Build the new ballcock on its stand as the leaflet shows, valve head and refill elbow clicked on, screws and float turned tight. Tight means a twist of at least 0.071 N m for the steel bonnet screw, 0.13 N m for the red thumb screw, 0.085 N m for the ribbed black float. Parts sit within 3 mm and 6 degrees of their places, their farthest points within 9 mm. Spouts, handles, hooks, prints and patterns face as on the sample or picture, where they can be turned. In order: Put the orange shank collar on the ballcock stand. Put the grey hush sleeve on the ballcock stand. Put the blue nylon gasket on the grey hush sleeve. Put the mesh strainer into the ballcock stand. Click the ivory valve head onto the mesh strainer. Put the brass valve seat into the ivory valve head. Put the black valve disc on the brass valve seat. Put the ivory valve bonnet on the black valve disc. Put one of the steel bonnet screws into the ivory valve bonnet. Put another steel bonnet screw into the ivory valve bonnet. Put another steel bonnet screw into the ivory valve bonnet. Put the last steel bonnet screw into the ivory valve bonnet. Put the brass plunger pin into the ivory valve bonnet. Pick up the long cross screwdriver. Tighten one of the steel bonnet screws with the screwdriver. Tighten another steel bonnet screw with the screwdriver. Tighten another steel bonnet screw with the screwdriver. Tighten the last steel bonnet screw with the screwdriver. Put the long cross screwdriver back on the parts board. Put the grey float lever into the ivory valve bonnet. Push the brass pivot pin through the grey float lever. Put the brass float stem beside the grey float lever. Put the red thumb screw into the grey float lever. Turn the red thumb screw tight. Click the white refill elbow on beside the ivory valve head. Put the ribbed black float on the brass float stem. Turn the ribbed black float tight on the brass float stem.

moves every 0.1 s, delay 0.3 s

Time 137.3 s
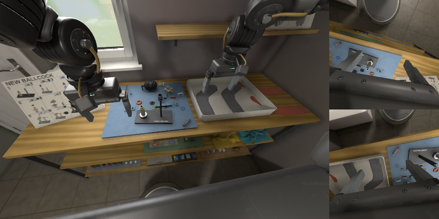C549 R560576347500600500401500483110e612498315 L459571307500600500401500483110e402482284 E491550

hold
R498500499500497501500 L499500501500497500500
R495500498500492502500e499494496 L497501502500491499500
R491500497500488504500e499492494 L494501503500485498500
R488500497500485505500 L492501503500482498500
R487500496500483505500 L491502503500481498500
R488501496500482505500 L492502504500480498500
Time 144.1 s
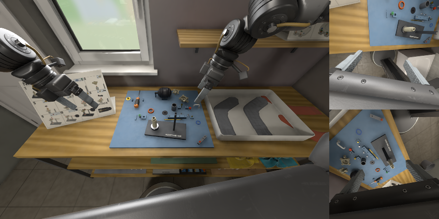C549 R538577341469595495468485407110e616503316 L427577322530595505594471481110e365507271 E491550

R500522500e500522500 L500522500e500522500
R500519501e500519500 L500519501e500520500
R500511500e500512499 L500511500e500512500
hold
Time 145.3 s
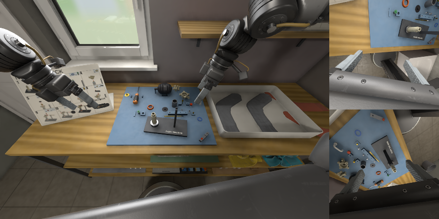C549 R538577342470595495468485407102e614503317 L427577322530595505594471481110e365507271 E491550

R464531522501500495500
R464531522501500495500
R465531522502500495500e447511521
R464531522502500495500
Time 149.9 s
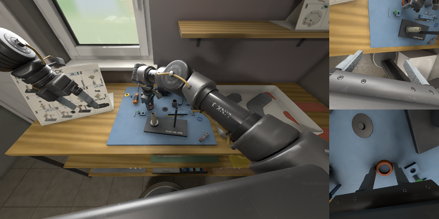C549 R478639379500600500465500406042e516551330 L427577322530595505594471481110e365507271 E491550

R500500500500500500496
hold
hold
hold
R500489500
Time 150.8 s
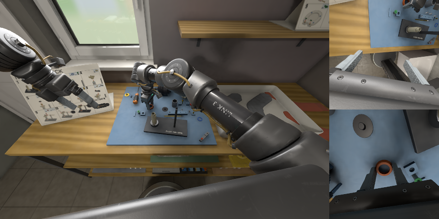C549 R478636379500600500465500406042e517550330 L427577322530595505594471481110e365507270 E491550

R509456467
R511458460499501500500
R512464455e533460501
R513474450e529465499
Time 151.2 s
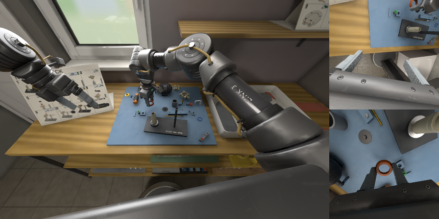C549 R480621371500600501464501407042e526535334 L427577322530595505594471481110e365507270 E491550

R514485449e524476499
R511498460499501500500
R507506476
R503508488
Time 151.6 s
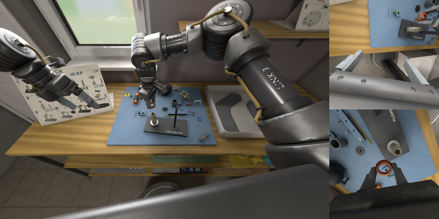C549 R485608352500600501463501407042e540520336 L427577322530595505594471481110e365507271 E491550

R501504495
R500501498
hold
hold
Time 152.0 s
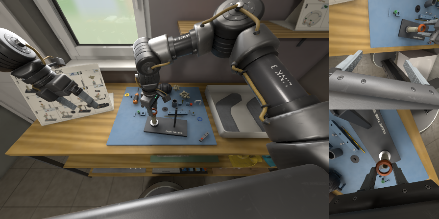C549 R488609343500600501462500407042e545518337 L427577322530595505594471481110e365507270 E491550

hold
hold
R500505500
R500513499
R500520499
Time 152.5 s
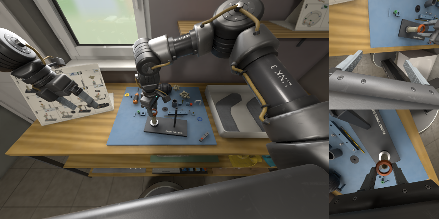C549 R488609343500600500462500407042e545518337 L427577322530595505594471481110e365507271 E491550

R500522500
R500522501
R500522500
R500522500
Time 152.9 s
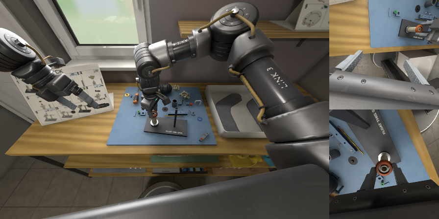C549 R488614343500600500462500407042e545522338 L427577322530595505594471481110e365507271 E491550

R500522500
R500521500500500500506
R500518500
R500513500
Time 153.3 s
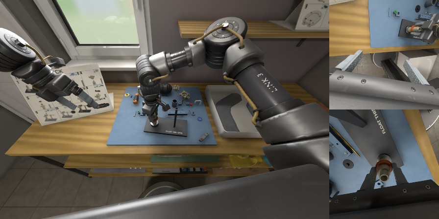C549 R488624343500600500462500407042e543530340 L427577322530595505594471481110e365507271 E491550

R501506500
hold
hold
hold
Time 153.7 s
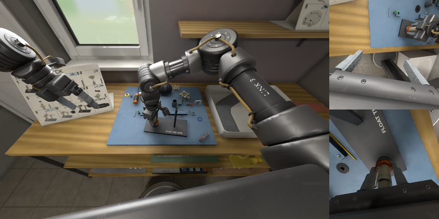C549 R487631343500600500462500407042e542534340 L427577322530595505594471481110e365507271 E491550

hold
R500500500500500500510
R500500500500500500507
hold
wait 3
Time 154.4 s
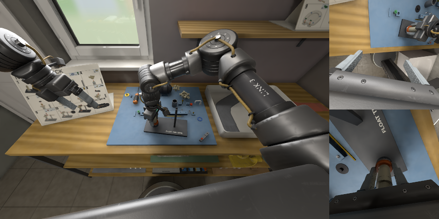C549 R488631343500600500462500407049e543535340 L427577322530595505594471481110e365507271 E491550

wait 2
R501489500
R500478500
R500469500
R500465499
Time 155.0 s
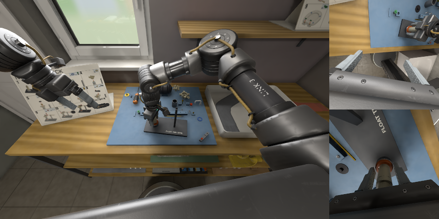C549 R488631343500600500462500407049e543535340 L427577322530595505594471481110e365507271 E491550

R500462500e503471493
R501463501500499499500
R507472509500495498500
R514483518500490498500
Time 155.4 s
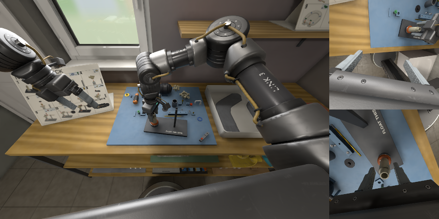C549 R488618343500600501462500407049e544527339 L427577322530595505594471481110e365507271 E491550

R520494526500486497500
R523501529501483496500
R523506530501482496500
R523507529501482496500
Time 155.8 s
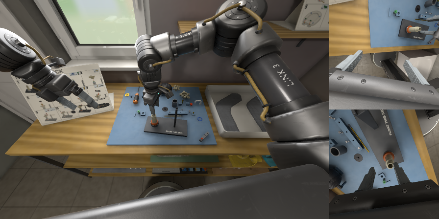C549 R491607348502600501471501404049e547518337 L427577322530595505594471481110e365507271 E491550

R523508529500482496500
R523510529500483496500
R523511529500483496500
R523512529500482496500e498503501
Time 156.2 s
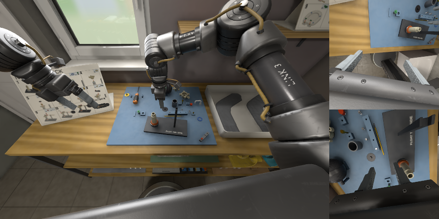C549 R501610360507600503497503400049e549517337 L427577322530595505594471481110e365507271 E491550

R522513528500482496500e498507502
R521514527500483496500e499515505
R518515523500485496500e499517505
R515513518500488497500e499513504
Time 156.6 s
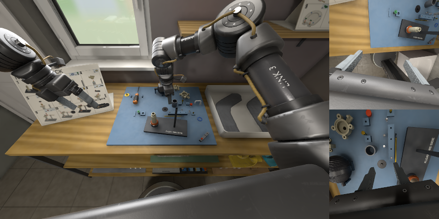C549 R511615374512599505525502403049e549520338 L427577322530595505594471481110e365507271 E491550

R508508510500492498500e499510503
Re500506502
R500500500
hold
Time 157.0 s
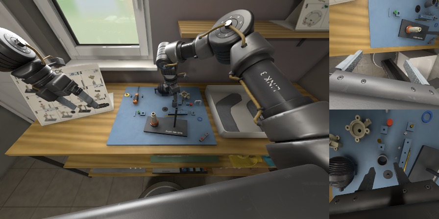C549 R517620381516599507541500409049e549525339 L427577322530595505594471481110e365507270 E491550

hold
R505507502
R508513504
R508518504
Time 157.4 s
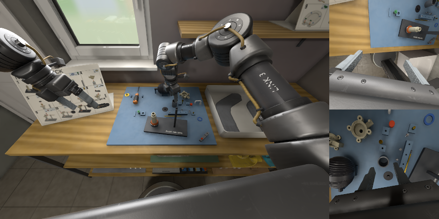C549 R517620382516598507542500409049e549526340 L427577322530595505594471481110e365507271 E491550

R504519502e504517504
R502518501e502518504
R501515500
R500511500
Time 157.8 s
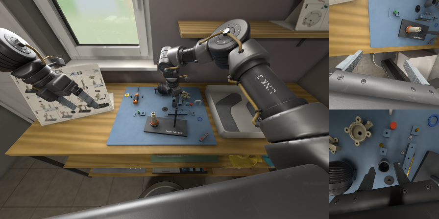C549 R520626383516598507542500409049e550529341 L427577322530595505594471481110e365507270 E491550

R500508500
R500504500
hold
hold
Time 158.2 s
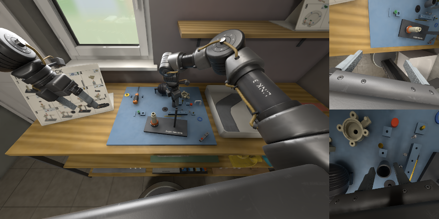C549 R520632383516598507542500409049e551536342 L427577322530595505594471481110e365507271 E491550

hold
R500500500500500500496
hold
R500500499500500500496
hold
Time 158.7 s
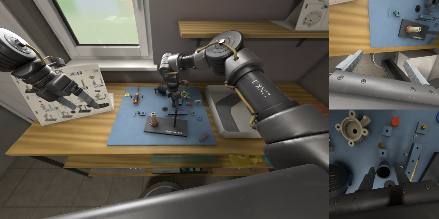C549 R520632383516598507542500409045e551536342 L427577322530595505594471481110e365507271 E491550

R500500500500500500496
hold
R500500500500500500496
hold
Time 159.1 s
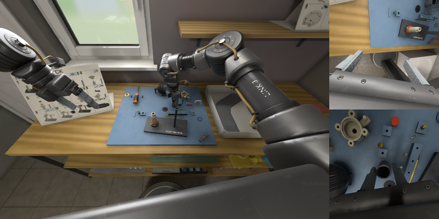C549 R520632383516598507542500409037e551536342 L427577322530595505594471481110e365507271 E491550

R500500500500500500496
hold
R500500500500500500496
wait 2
R500489500
R499478499
R495470494500496500500
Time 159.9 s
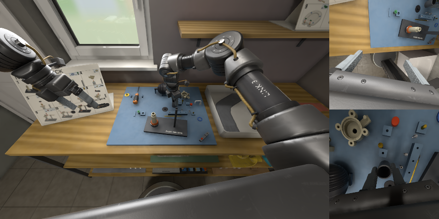C549 R520632383516598507542500409035e550536342 L427577322530595505594471481110e365507271 E491550

R490469486500491500500
R484467480500487501500
R480466475499484501500
R478467472499482500500e496469490
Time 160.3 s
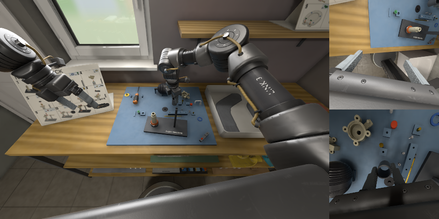C549 R518624381516598508545500411035e552528341 L427577322530595505594471481110e365507270 E491550

R476469470499482500500e493469488
R473473468499482500500
R472477467499482500500
R472482465500482500500
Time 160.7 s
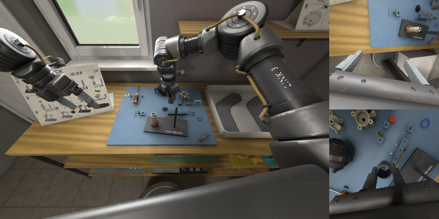C549 R510610371513599511565500424035e551516337 L427577322530595505594471481110e365507271 E491550

R471487464500482500500
R470492464500482500500
R473496467500484500500
R480503475500488500500
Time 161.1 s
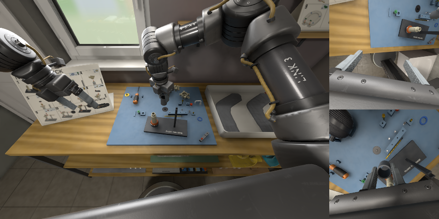C549 R500602359510599513580500440035e548510334 L427577322530595505594471481110e365507271 E491550

R488508484500493500500
R494507493500497500500
R498503497
R500500499500499500500
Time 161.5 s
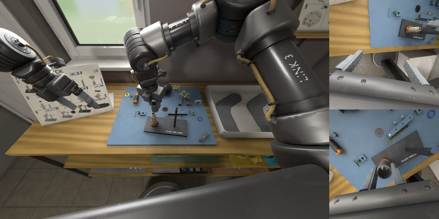C549 R490600346507598516591500460035e541507330 L427577322530595505594471481110e365507271 E491550

R500500500
hold
R500500500
hold
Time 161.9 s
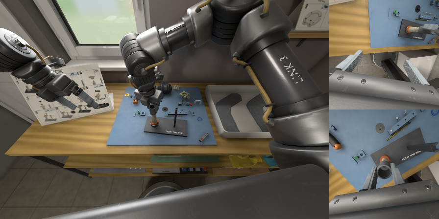C549 R488602343507598516593500463035e539508330 L427577322530595505594471481110e365507270 E491550

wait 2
R500505500
R500515500
R499523500
R500525500
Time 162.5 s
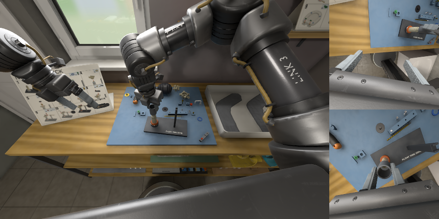C549 R488602344507598516593500463035e539508331 L427577322530595505594471481110e365507271 E491550

R500525500
R501530499
R501530501
R500523501
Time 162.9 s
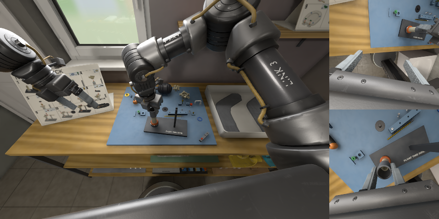C549 R488609344507598516593499463035e537512332 L427577322530595505594471481110e365507271 E491550

R500515500
R500506500
hold
R500500500
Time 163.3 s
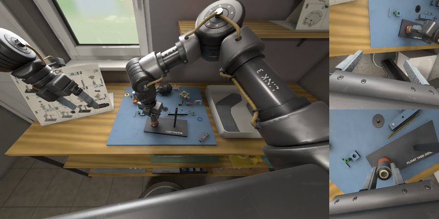C549 R488620343507599516593499463035e536521334 L427577322530595505594471481110e365507270 E491550

hold
R500500500500500500510
R500499500500500500507
hold
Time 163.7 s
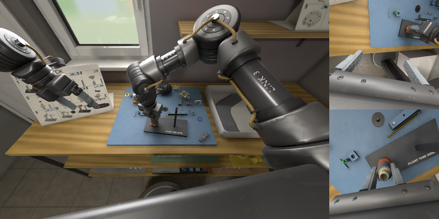C549 R488622344507598516593500463035e535522335 L427577322530595505594471481110e365507271 E491550

hold
hold
hold
R501490500
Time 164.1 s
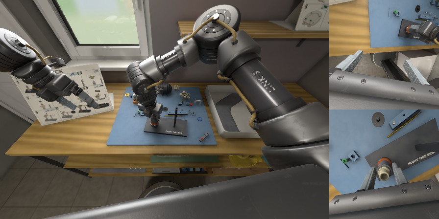C549 R488622344507598516593499463042e535522335 L427577322530595505594471481110e365507271 E491550

R501479500
R500471499500500500503
R502470500
R513476507499500500500
R526486515498500500500
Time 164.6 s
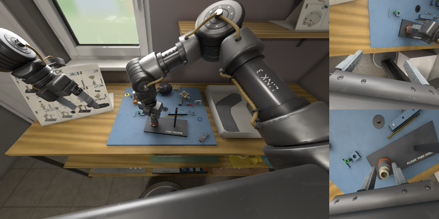C549 R488618344507598516593500463042e536519334 L427577322530595505594471481110e365507270 E491550

R539495521497500501500e539493507
R545501522497500501500
R548504520497500501500
R547506517497499501500
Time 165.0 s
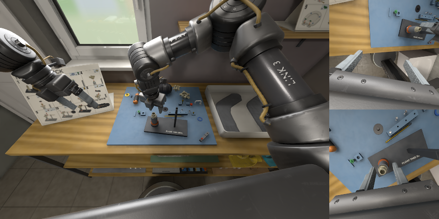C549 R493608347507599515593499463045e544513334 L427577322531595505594471481110e365507271 E491550

R547509513497499501500
R548513510497500501500
R549517505497500501500e546509500
R548519501497499501500e544510498
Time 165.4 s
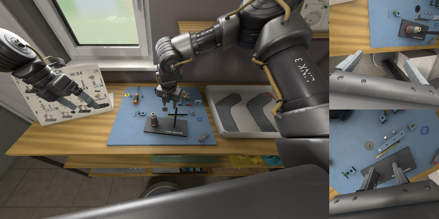C549 R512609355505599511593499463045e562513337 L427577322530595505594471481110e365507271 E491550

R547521497497499501500e544513497
R545524494497500501500e543516496
R543526491497500502500e541520495
R542527490497500501500e543527494
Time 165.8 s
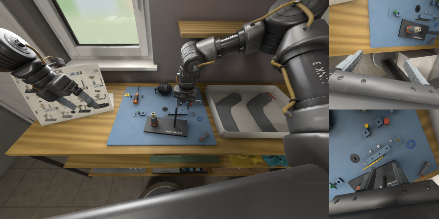C549 R534617357503600506594499465045e585518337 L427577322530595505594471481110e365507270 E491550

R536524491498499501500e538526493
R529520492498499501500
R516511495
hold
